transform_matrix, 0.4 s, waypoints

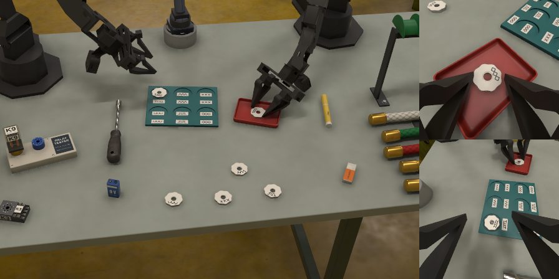R 236 -144 108, 6 70 -72, 100 -7 0, 66. L 382 123 15, 24 -64 -73, -94 -35 1, 45. Camera 1528 -396 1105, -68 23 -70, 28 96 3
right matrix: 0.050 0.997 0.055 0.236 0.714 -0.074 0.696 -0.144 0.699 0.004 -0.715 0.108; gripper: 0.066
left matrix: 0.261 -0.936 0.236 0.382 -0.684 -0.352 -0.639 0.123 0.682 0.005 -0.732 0.015; gripper: 0.045

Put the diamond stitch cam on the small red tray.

right matrix: 0.051 0.997 0.055 0.236 0.714 -0.074 0.696 -0.144 0.698 0.004 -0.716 0.108
left matrix: 0.273 -0.933 0.234 0.370 -0.677 -0.359 -0.643 0.135 0.684 0.017 -0.730 0.050
